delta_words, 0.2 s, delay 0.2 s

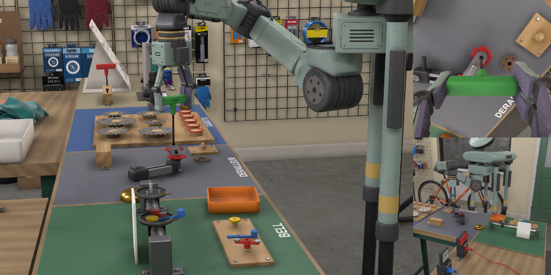R -85 299 1632, 0 100 0, 76 0 65, 73. Base. Camera 452, 0 23 97, 100 1 0

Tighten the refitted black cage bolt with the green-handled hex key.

R up 2 near 1 cw 34 close 10 B500500500
